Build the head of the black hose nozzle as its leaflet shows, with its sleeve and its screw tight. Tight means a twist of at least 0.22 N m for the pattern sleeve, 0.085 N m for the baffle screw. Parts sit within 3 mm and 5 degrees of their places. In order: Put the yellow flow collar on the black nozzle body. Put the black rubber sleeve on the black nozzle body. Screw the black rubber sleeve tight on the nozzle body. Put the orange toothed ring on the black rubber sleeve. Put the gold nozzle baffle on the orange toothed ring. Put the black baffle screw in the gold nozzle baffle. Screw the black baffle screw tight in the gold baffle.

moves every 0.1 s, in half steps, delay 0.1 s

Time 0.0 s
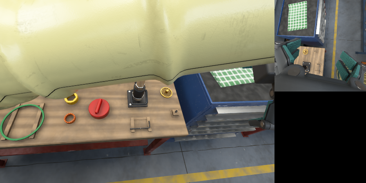C557 R571550284541588523491529405112e436545263

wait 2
R506504500
R516512498e509492503
R525522497499502501500e514486503
R534530494e518482504
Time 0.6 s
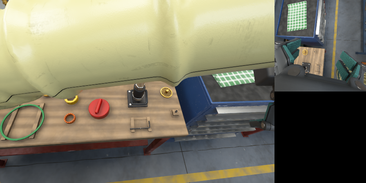C557 R574552284541588523491529405112e436544263

R542540494499502501500e524480507
R548550491499504501500e530474507
R552560489497504503500e534470505
R556568488497504503500e540464505
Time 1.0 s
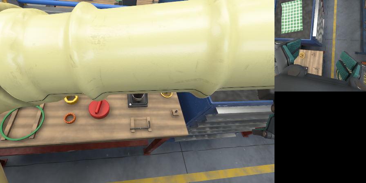C557 R583562282540589521488527405112e442539265

R558578486497504503500e543462505
R553588485496504504500e547458503
R548598485496502504500e551456502
R542604485496502504500e554454499
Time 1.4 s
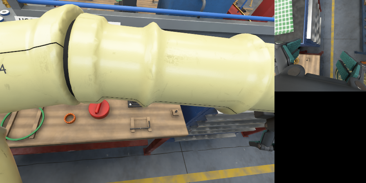C557 R596581279537591517485524404112e452531266

R534608485496500504500e557452496
R522608491497496503500e556448491
R511604500500494500500e555442483
R500594506500490497500e552438475
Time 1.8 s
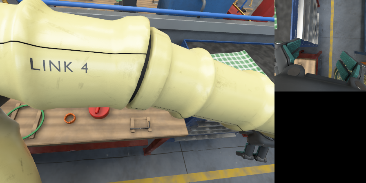C557 R602605277534593515485521403112e464520265

R489580517501486493500e547434465
R481564526504484490500e543434458
R472548529504484487500e539434454
R465536530503484486500e534436450
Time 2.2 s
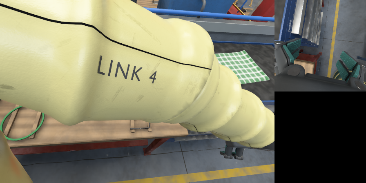C557 R600622281537591520496523403112e475507259

R461524529500484486500e533438448
R457516528500484486500e532442447
R454508525500486486500e532446447
R451502519498488487500e529450447
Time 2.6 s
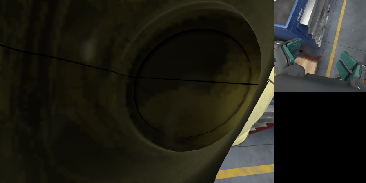C557 R591627287544586524510522403112e482494248

R451496516497488489500e527454449
R451492514496488487500e526458450
R454490511496490487500e526462453
R455488506496492490500e525468457
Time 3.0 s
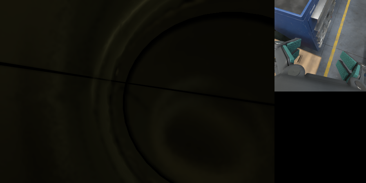C557 R580626291550582526521517404112e488484237

R460486504496492493500e521472461
R465486502496492493500e518476464
R469486501496494493500e516480469
R473488499496496496500e514484474
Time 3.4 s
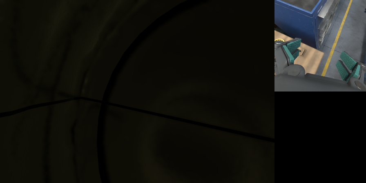C557 R572623291554580526527513405112e492478229

R479490499496496496500e512488481
R486494497e510492487
R493498499
hold
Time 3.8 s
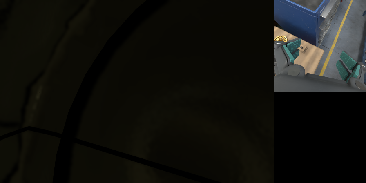C557 R568621291556579525530510405112e494475224

hold
hold
R494498500500498500470
R470496508497490500500
R439494517494480500500
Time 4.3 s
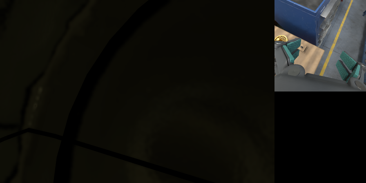C557 R568622291555579526530510405111e493475224

R414492523494470500500e481488471
R400492526494464500500e482486466
R393492527493464502500e497484466
R392492529493462504500e511484469
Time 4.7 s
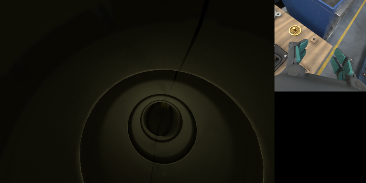C557 R551620296550580533549506413082e490473218

R393492527493462504500e521484473
R393492527493462502500e531488480
R392492529493462502500
R392492529493462504500
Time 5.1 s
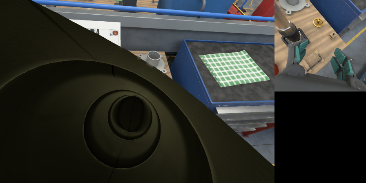C557 R527618302538583541571502430082e493470213

R392492529493462504500
R392492529493462502500
R390492530493462502500e561506520
R390492530493462504500e567512529
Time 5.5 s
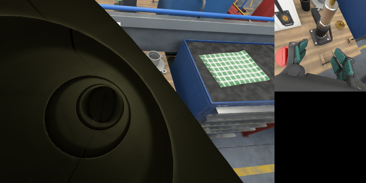C557 R503617308525586545588499452082e501469213

R394492529493462504500e561516534
R393494527493462504500
R390494527492462503500
R394492529493462502500
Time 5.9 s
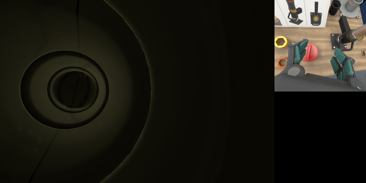C557 R480615314511588545598499479082e513473220

R417494523494470503500
R438496515496478504500
R468498508
R492498503501496501500
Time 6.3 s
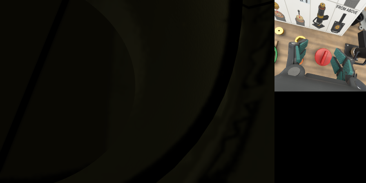C557 R461614319500591542600499501082e520478230

R499500499
hold
hold
R499502501
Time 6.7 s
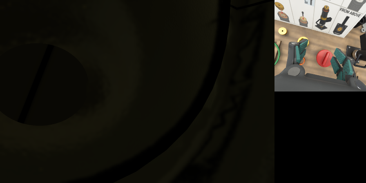C557 R460613319499590543600500503082e519478230

R492506500497498500500e513512515
R483512500e517520528
R477520503497498497500e513526535
R469524503497496497500e513532544
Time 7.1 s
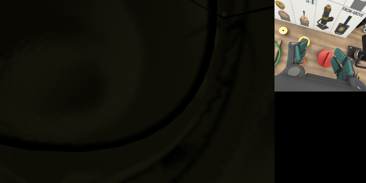C557 R458615320499591542600500504082e521481233

R462528505e516538552
R461528506497496500500e518544556
R459530508e521552559
R458526512500498500500e522558560
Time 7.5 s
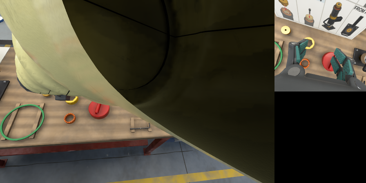C557 R451621321499592540600498507082e524489244

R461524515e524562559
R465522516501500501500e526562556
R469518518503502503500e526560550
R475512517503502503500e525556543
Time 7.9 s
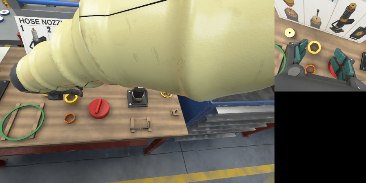C557 R443626324499592540600498507082e529502257

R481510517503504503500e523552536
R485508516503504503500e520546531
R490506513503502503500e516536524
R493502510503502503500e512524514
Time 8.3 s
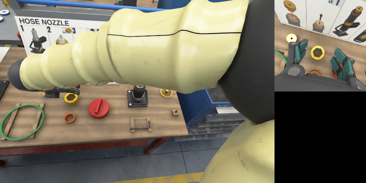C557 R438629328499591541600499504082e534513265

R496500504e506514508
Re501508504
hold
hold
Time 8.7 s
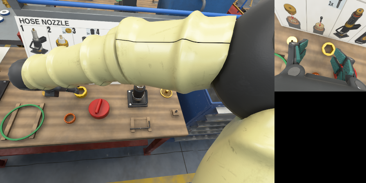C557 R438629329498591542600500503082e535517267

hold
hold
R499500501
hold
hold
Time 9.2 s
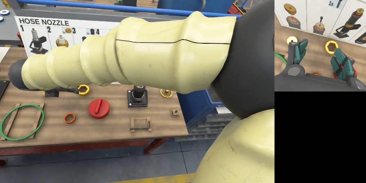C557 R438629329498591542600500503082e535517267

hold
R517506514501500499500
R537514530
R552524544e538526506
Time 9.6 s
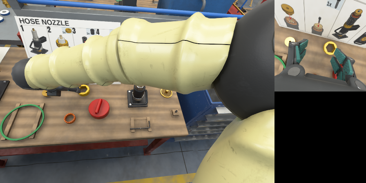C557 R440630331499590543600500503082e536517267

R556530549501498501500e540532508
R540542536e523530511
R520550517e505528515
R504544504501500499500e495520514
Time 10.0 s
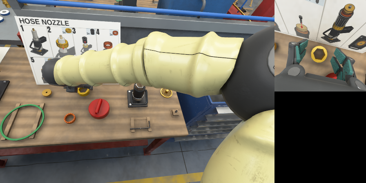C557 R450638340498590543600500504082e543523269

R500530500e493512510
R500514497
hold
hold
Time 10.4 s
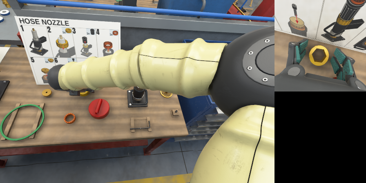C557 R450644340499590544600500504082e542526271

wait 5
R500500500500500500460
R500500500500500500460
R500500500500500500460
R499500499500500500460
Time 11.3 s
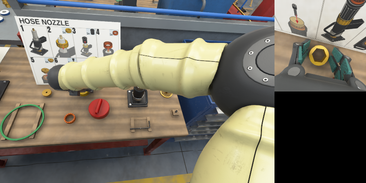C557 R450644340499590544600500504059e542526271

R499500499500500500490
R500500500500500500490
R500500500500500500490
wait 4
R500472500
R501444499e514476480
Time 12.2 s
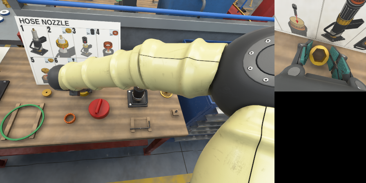C557 R450644340498590544600500504057e542526271

R508418497500502500500e525468471
R517406497e532464464
R530402498500502500500e542466460
R541408498500504500500e549472458
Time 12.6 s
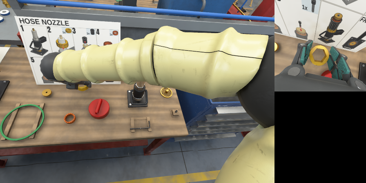C557 R452628340499590544600500504057e547520265

R557416496e557478455
R566426495500502497500e564484454
R578434494500502497500e571492452
R583444494499504499500e573500451
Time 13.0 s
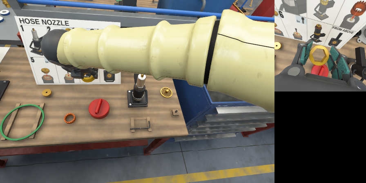C557 R464609339499590544600500502057e560515255

R589452494e576506451
R592456494500502500500e577512449
R592456494501504499500e574514449
R593456493e570518448
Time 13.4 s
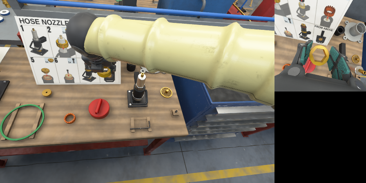C557 R483598338500590544600500501057e577516244

R592456494e567522448
R593458493499502499500e566526449
R595466494499504499500e563530452
R589478494e559534457
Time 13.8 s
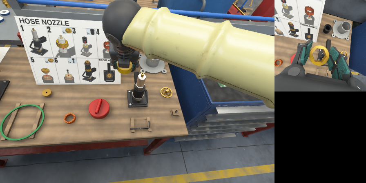C557 R503589336500590544600500499057e592521233

R568500496501504499500e542532471
R541518498e525524485
R517516500e510512496
Re501504501
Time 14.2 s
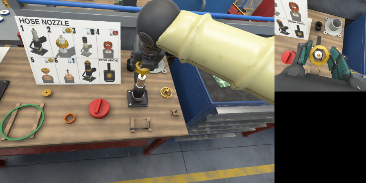C557 R518588335501590544600500497057e602528226

hold
hold
hold
hold
hold
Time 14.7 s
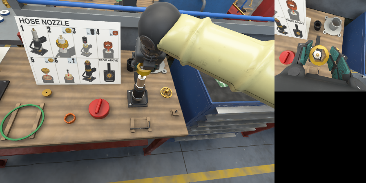C557 R518589335502590544600499497057e603529226

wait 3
R497498500
hold
R499498499
hold
hold
R497508494499500499500
R497520492497500500500
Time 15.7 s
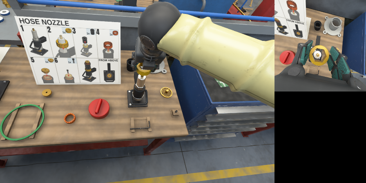C557 R518589335502590544600499497057e603529226

R497534494
R499546499
R500554500
R499556499e506522511
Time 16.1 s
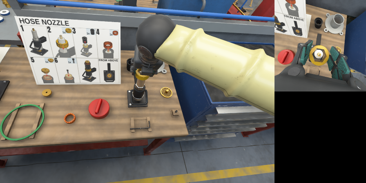C557 R518596334502590543600499497057e603530227

R500552497e506522511
R499544499e503516508
R499530499
R499516499
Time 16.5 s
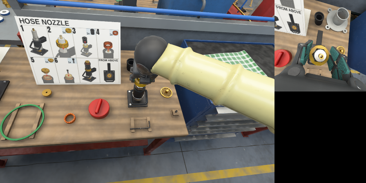C557 R518608334502590543600499497057e604534229

R499510499
R499510499
R499506499
hold
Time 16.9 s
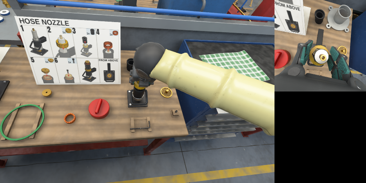C557 R518611334502590543600499497057e604535230

hold
hold
R499512499
R499522499
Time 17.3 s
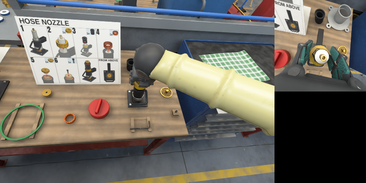C557 R518612334502590543600499497057e604535230

R499526499
R499518499
R497508497
hold
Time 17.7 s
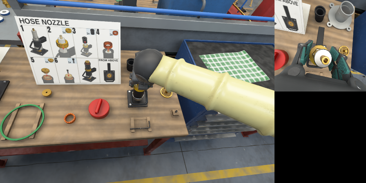C557 R518616334502590543600499497057e604536231

hold
hold
R497498497500500500521
hold
hold
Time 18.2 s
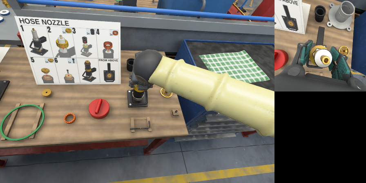C557 R518616334502590543600499497063e604536231

hold
R499484501499504501500
R499460501496514504500e493486499
R499438504494522506500e486476500
